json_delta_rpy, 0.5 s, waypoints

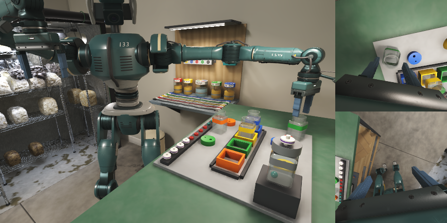R 398 -124 316, 0 0 -100, 0 -100 0, 110. L 267 774 129, 1 0 -100, 53 -85 1, 63. Base. Camera 973 294 390, -94 -6 -34, -5 100 -3

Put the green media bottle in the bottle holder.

{"right": {"position": {"x": 0.1, "y": 0.1, "z": 0.0}}, "left": {"position": {"x": -0.1, "y": -2.3, "z": -24.1}, "rotation": {"roll": 0.0, "pitch": 0.1, "yaw": -0.1}}, "base": {"forward": -0.1, "left": 0.1, "turn_left": 0.0}}
